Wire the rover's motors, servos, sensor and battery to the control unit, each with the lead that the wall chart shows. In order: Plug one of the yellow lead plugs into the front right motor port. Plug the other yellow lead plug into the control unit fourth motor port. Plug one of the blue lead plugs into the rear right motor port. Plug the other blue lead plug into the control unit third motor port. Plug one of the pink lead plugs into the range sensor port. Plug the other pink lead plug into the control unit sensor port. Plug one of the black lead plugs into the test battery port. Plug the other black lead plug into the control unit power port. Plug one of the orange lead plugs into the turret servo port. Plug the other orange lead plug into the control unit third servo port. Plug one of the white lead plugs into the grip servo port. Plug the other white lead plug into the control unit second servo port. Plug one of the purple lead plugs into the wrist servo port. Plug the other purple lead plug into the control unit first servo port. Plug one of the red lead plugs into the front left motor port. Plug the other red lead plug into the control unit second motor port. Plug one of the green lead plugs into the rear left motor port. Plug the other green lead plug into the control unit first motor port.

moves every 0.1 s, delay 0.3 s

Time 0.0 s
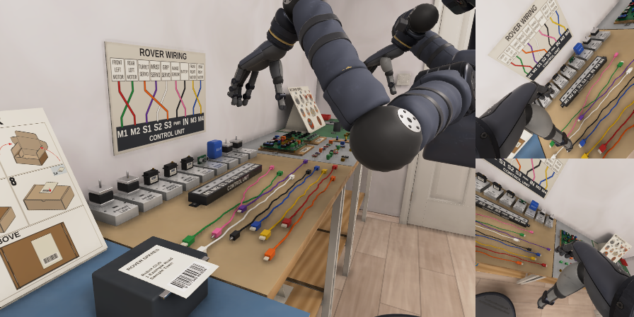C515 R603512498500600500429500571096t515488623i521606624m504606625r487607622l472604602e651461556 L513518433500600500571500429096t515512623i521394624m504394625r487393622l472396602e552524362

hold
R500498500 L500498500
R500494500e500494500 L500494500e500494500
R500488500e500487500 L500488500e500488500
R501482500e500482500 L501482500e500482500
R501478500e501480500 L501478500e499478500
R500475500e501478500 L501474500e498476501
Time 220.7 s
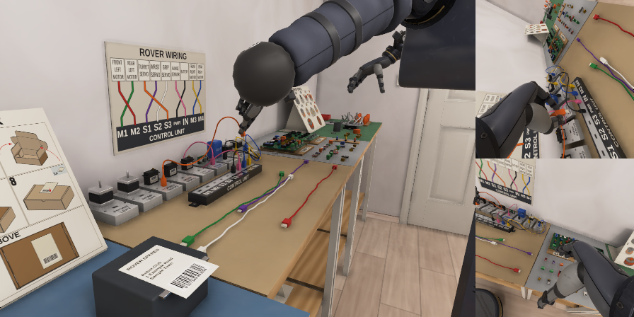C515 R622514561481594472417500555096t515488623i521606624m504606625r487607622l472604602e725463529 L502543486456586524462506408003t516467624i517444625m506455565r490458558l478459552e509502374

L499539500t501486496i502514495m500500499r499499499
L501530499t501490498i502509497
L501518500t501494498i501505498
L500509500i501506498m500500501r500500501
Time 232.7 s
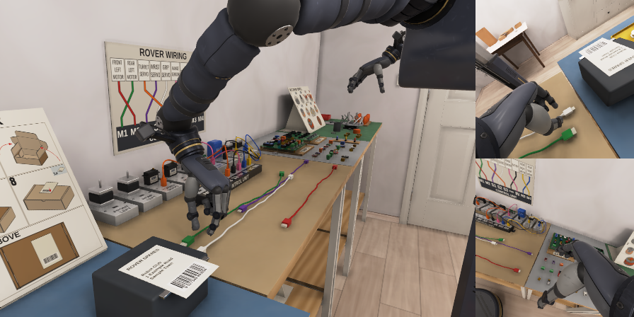C515 R622514561481594472417500555096t515488623i521606624m504606625r487607622l472604602e725463529 L484573390491598485412499548009t514470624i515436626m507457574r490460566l479461560e506480364

Le495492505
hold
hold
hold
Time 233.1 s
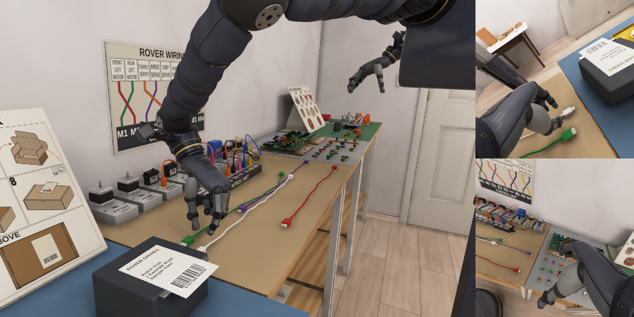C515 R622514561481594472417500555096t515488623i521606624m504606625r487607622l472604602e725464529 L484573390491598485412499548009t514470624i515436626m507457574r490460566l479461560e503475366

L501503500493499504500t501505501i500496500
L502506500485498508500
L503508500478498510500t500504500
L502510499475497512500
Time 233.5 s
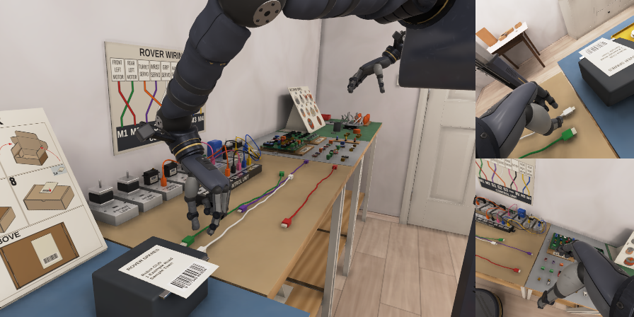C515 R622514561481594472417500555096t515488623i521606624m504606625r487607622l472604602e725464529 L484573389489598482412499547010t515471624i515435626m507457574r490460566l479461560e503477366

L502512499475497513500
L502514499478498512500
L501516499484499508500
L501517499489499505500
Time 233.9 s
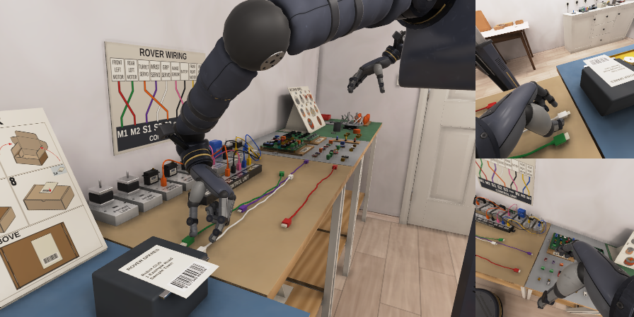C515 R622514561481594472417500555096t515488623i521606624m504606625r487607622l472604602e725464529 L484577388476583450410500544015t515475624i515432626m507457574r490460566l479461560e506494372

L501511500494500503500
L500504500
hold
hold
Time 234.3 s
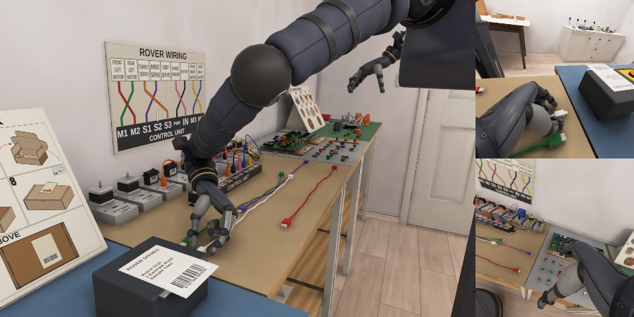C515 R622514561481594472417500555096t515488623i521606624m504606625r487607622l472604602e725464529 L484583387470571436410500543015t515475624i515432626m507457574r490460566l479461560e508504378

hold
hold
L500501500
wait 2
L500501499t500496501i500506500
Lt500496500
Lt499495500i500506500
